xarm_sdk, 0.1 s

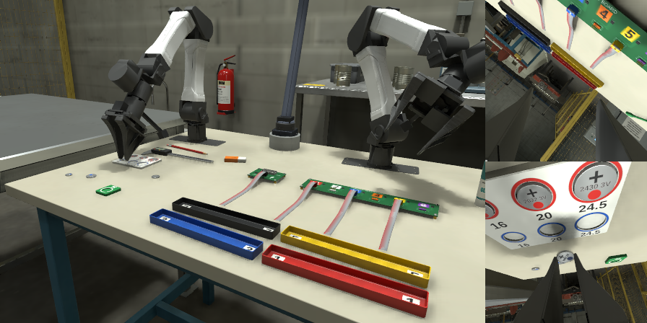R 391 -314 32, 64 -1 -76, 2 100 0, 19. L 291 350 135, 79 -38 -48, 12 86 -49, 75. Camera 1053 342 304, -86 -40 -31, -43 90 1
right.set_servo_cartesian([391.4, -314.1, 32.4, 179.9, 40.1, 178.6])
right.set_gripper_position(220)
left.set_servo_cartesian([290.8, 350.2, 134.8, -134.3, 46.9, -151.2])
left.set_gripper_position(850)

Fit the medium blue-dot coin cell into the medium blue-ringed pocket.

right.set_servo_cartesian([376.4, -315.8, 33.8, 179.9, 40.5, 178.0])
right.set_gripper_position(207)
left.set_servo_cartesian([290.8, 350.3, 134.8, -134.3, 46.9, -151.2])
